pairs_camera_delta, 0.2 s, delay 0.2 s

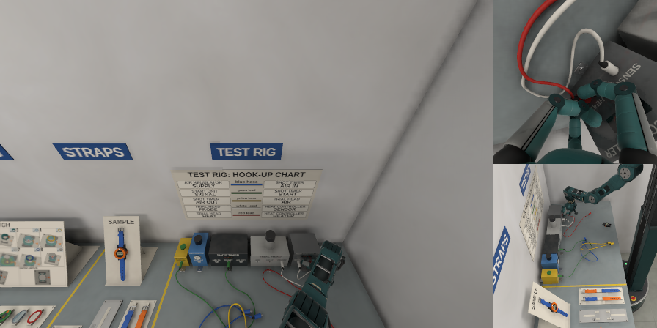R 309 493 775, -3 46 89, -6 -89 46, 21, tips 0 29 106, 12 7 134, -12 7 134. Base. Head 0 33. Camera 1668, 0 -84 -55

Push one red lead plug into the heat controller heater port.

position x=+0 y=+0 z=-1 rotation rx=+0.1 ry=+0.0 rz=-0.1 grip=+33 thumb thumb_x=+0 thumb_y=+0 thumb_z=+1 index index_x=+23 index_y=+13 index_z=+11 middle middle_x=-23 middle_y=+13 middle_z=+11 | base forward=+0 left=+0 turn_left=+0.0
